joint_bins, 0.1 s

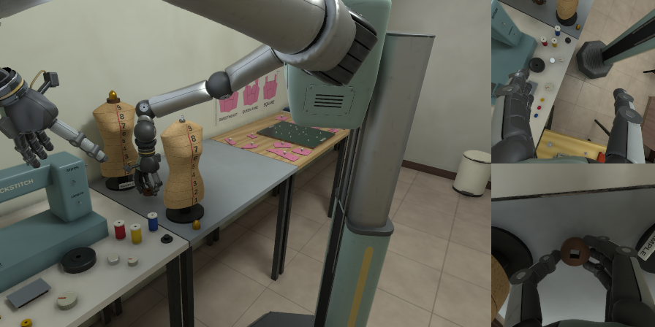R joints 51 24 -59 46 -71 -32 128, 597 -258 50, 0 0 -100, 86 -52 0, 42, tips 0 -28 144, 23 24 146, 0 33 147, -23 22 145. L joints 117 41 -127 79 -69 52 116, 557 255 411, -24 -43 -87, -96 24 14, 126, tips 0 76 145, 23 -74 147, 0 -74 147, -23 -74 146. Torso joints 861. Base. Camera 183 822 674, 4 -91 -41, -100 -7 5

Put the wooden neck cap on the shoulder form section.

129 134 130 142 119 128 128 56 128 128 128 128 128 128 128 128 128 128 128 128 128 128 128 128 128 128 128 255 128 128 128 128 128 128 128 128 128 128 128 128 128 128 128 128
